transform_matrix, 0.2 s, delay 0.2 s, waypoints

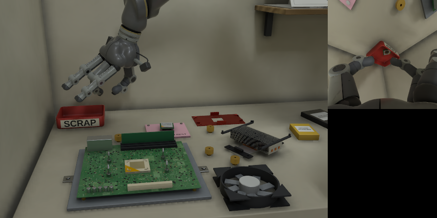R 851 -11 105, 38 14 -92, 11 98 19, 40, tips 0 -33 158, 30 125 157, 0 30 160, -30 124 157. Base. Camera 202 707 398, 50 -80 -34, -85 -53 0
matrix: -0.920 0.109 0.377 0.851 0.171 0.976 0.136 -0.011 -0.353 0.189 -0.916 0.105; gripper: 0.040; thumb: 0.000 -0.033 0.158; index: 0.030 0.125 0.157; middle: 0.000 0.030 0.160; ring: -0.030 0.124 0.157
base: 0.000 0.000 0.000

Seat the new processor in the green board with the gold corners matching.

matrix: -0.886 0.377 0.270 0.798 0.399 0.917 0.026 -0.032 -0.238 0.131 -0.962 0.104; thumb: 0.000 -0.032 0.158; index: 0.030 0.124 0.157; middle: 0.000 0.029 0.160; ring: -0.030 0.125 0.158
base: 0.000 0.000 0.001
